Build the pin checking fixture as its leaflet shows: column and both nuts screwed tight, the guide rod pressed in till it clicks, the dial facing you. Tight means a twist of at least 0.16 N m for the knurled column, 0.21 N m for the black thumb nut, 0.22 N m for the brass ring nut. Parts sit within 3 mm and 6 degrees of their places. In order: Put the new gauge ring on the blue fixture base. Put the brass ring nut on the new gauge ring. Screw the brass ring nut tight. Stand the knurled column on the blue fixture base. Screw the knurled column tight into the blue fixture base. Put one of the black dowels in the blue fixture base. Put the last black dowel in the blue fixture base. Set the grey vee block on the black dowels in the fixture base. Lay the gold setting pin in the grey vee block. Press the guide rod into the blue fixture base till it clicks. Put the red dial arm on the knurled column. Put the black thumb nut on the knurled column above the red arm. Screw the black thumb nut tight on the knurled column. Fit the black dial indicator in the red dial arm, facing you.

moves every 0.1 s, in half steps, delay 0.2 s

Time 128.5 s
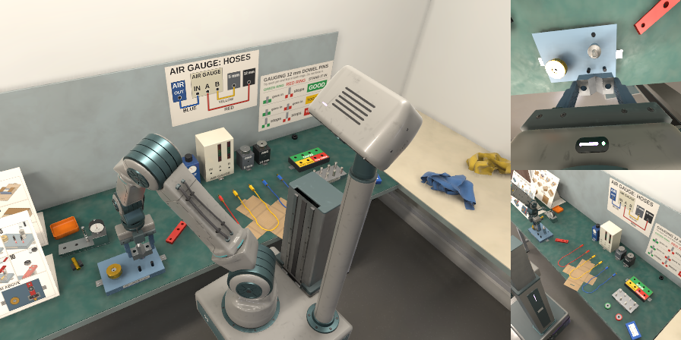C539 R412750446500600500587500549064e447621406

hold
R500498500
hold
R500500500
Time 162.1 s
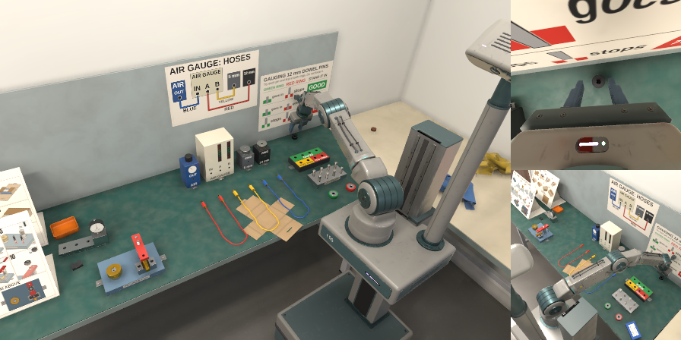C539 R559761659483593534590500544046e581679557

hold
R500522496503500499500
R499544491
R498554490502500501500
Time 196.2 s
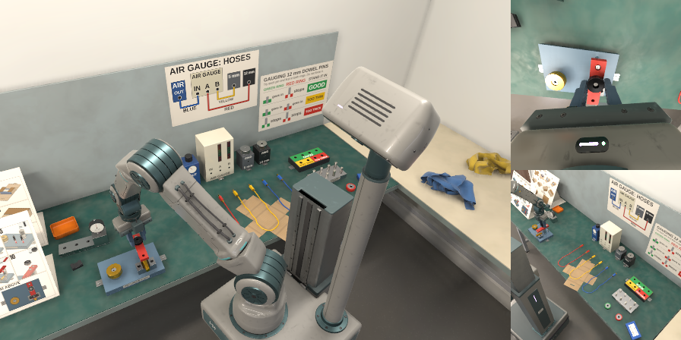C539 R406748457500600500586500550031e446627409

R499498502500610500500
R499498502500612500500
R501498503500612500500
R501498503500612500500
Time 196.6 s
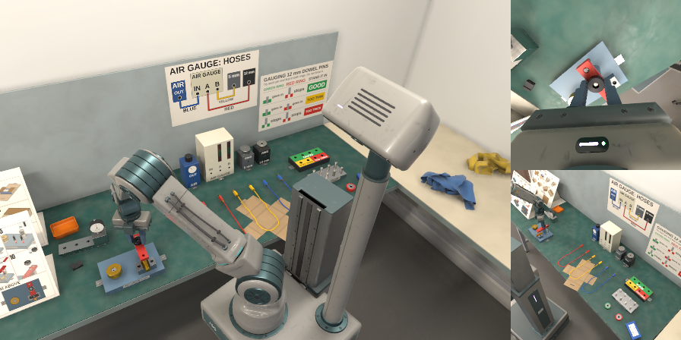C539 R406748457500600500599500485031e442630404

R501498503500612500500
R502498501501612498500
R502498501501610498500
R502498501501610498500
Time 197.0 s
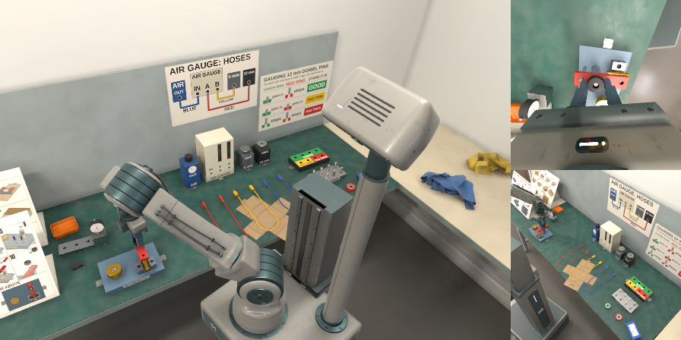C539 R406748457499600499550500414031e436635396

R502498501501612498500
R502496501501612498500
R502496501500612500500
R503496499500612500500
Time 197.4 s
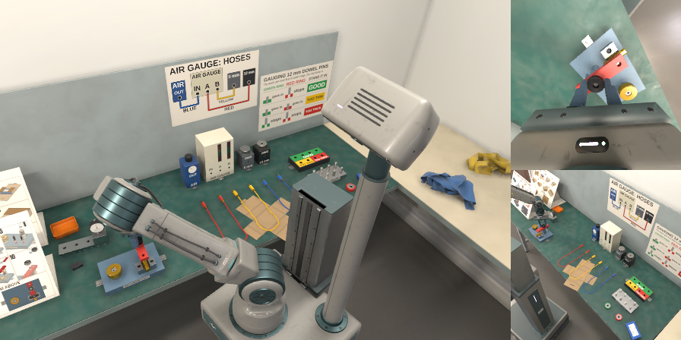C539 R406748458499600500475500403031e431640390

R503496499500604500500
R501496498501568498500
hold
hold
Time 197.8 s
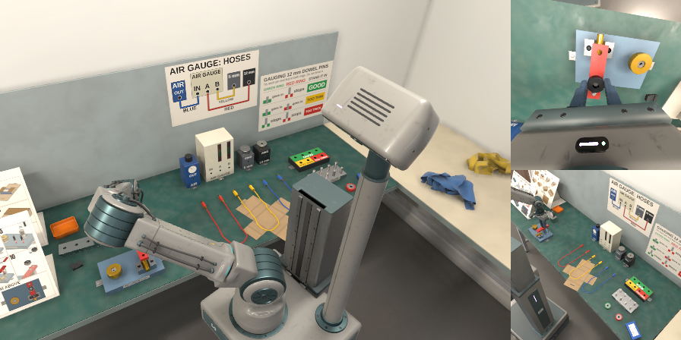C539 R406748458499600500416499446031e428646385

R501496498500500500500
R501496498500500500515
R501496498500500500511
hold
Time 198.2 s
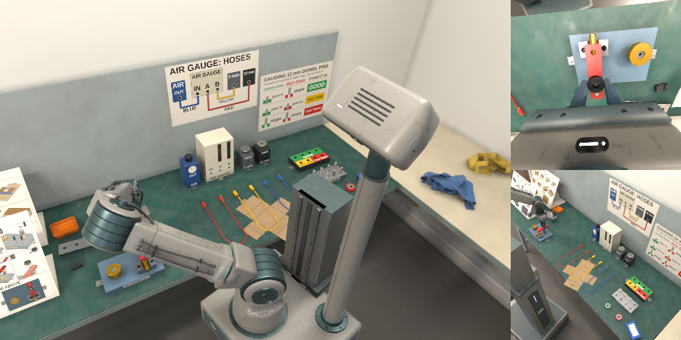C539 R406748458499600500413499450031e428646385

hold
R500502500498492499500
R500502500498456499500
R502500501500416500500
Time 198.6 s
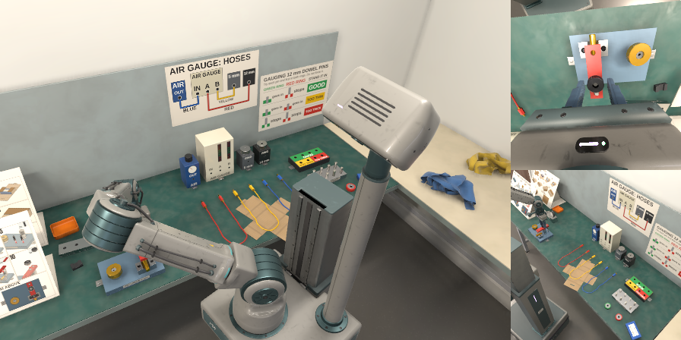C539 R406748457499600500414499449042e428645385

R502498501502394501500
R502498501500390500500
R500500500500388500500e519474526
R499500502500388500500
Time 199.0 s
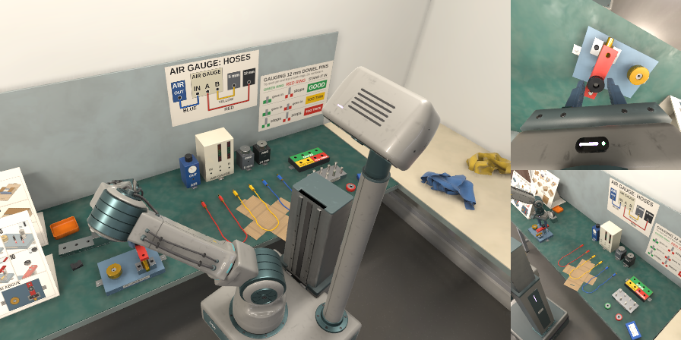C539 R406748457499600500455500411042e431641388

R500500500500388500500
R498498499499388502500
R500500500499388502500
R500500500500390500500
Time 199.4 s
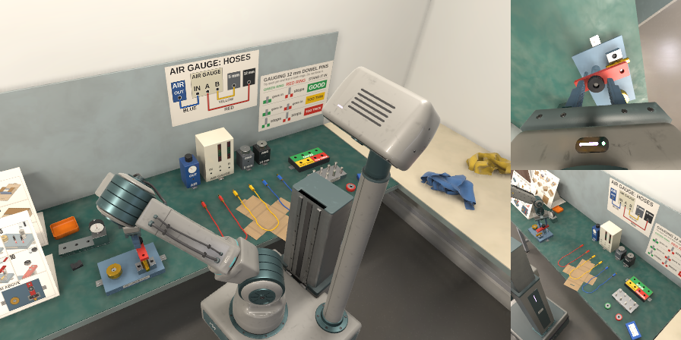C539 R406748458500600500531500405042e435636394

R500500500500390500500
R500498500500388500500
R502498501500388500500
R501500498500388500500
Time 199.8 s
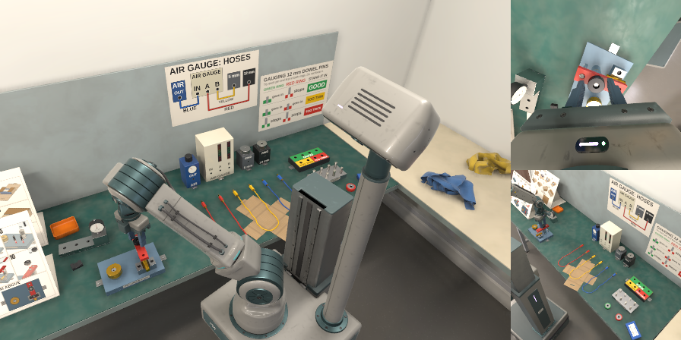C539 R406748458499600500589500455042e440631401

R500500500500390500500
R500500500500390500500
R500498500500390500500
R500500500500388500500
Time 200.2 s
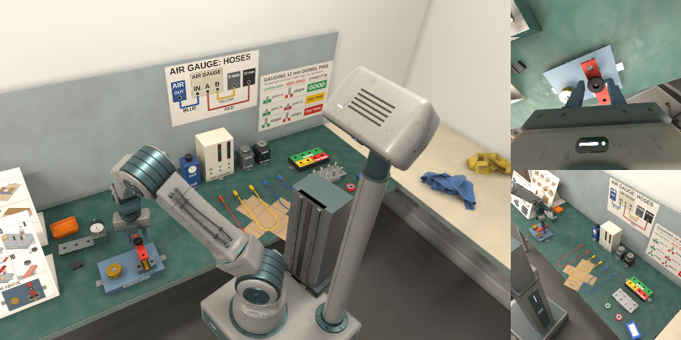C539 R406748458500600500592500540042e446627409

R500500500500388500500
R500500500500388500500
R500500500500390500500
R500500500500390500500
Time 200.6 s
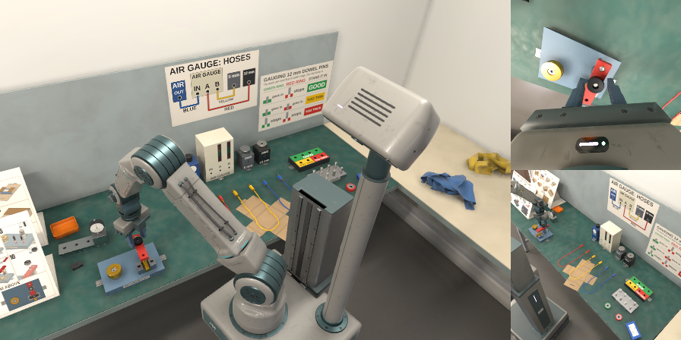C539 R406748458500600500536500593042e450626416

R500500500500390500500
R500500500500388500500
R500500500500388500500
R500498500500388500500
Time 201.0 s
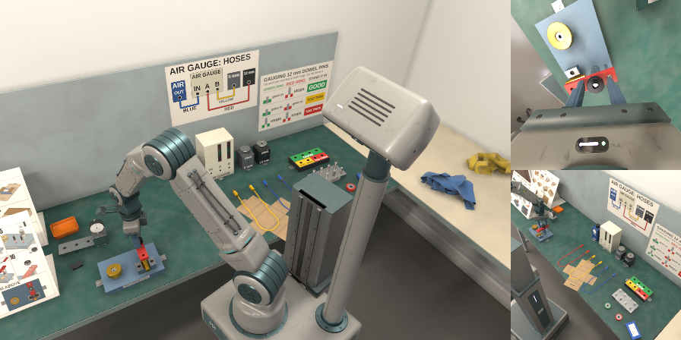C539 R406748457500600500460500591042e455625422

R500498500500390500500
R500500500500390500500
R502500501500390500500
R502500501500388500500
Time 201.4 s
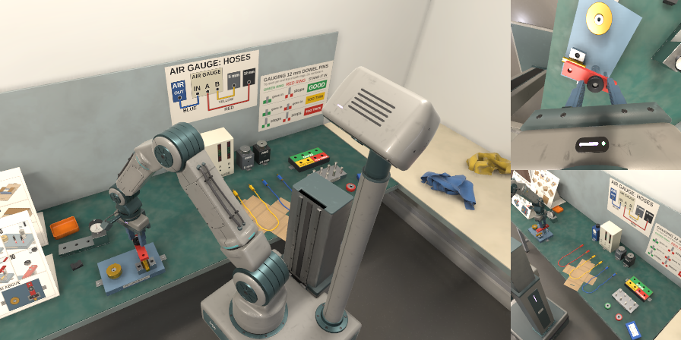C539 R406748458500600500407500536042e459625429

R501500498500388500500
R500500500500396500500
R500500500500434500500
R500500500500474500500
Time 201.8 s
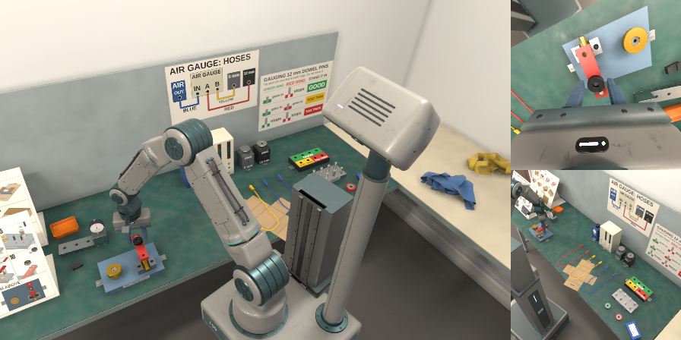C539 R406748457500600500405500469042e463626434

hold
hold
R500500500499500502480
hold
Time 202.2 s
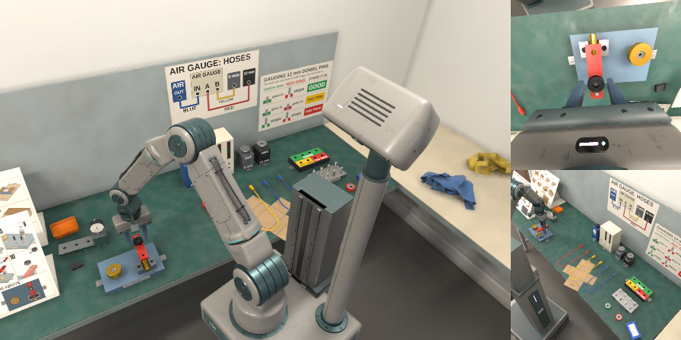C539 R406748458500600500413500450042e464626436

hold
hold
R500500500500508500500
R500500500500546500500
R500500500500588500500
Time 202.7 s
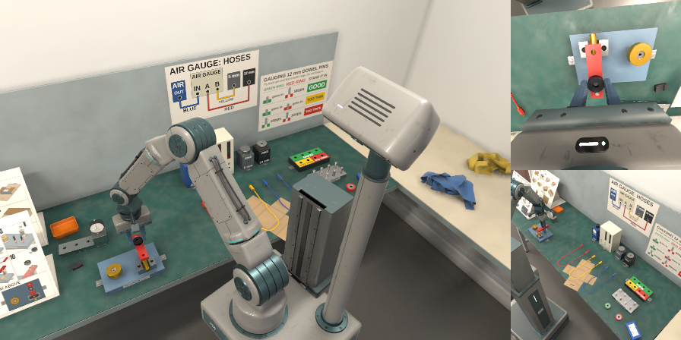C539 R406748458499600500413499450031e464626437

R500500500500612500500
R500500500500618500500
R500500500500618500500
R500500500500616500500
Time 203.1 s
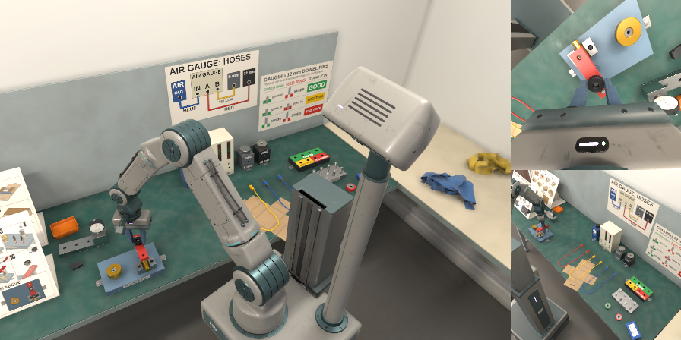C539 R406748458499600500402499519031e460625431

R500500500500616500500
R498500499500616500500
R498500499500618500500
R498500499500618500500
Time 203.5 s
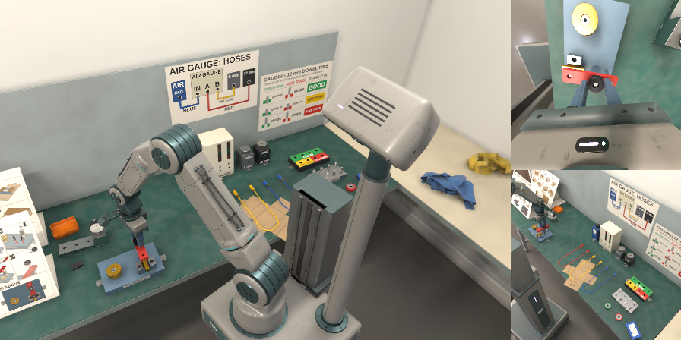C539 R406748458499600500447500585031e456625424

R497500501500616500500
R499498502500616500500
R499498502500616500500
R499498502500618500500
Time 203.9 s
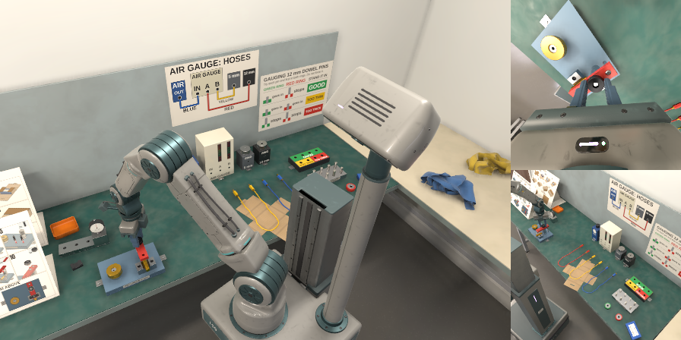C539 R406748457500600500527500596031e451625417

R499498502500618500500
R499498502500618500500
R499498502500616500500
R499498502500616500500
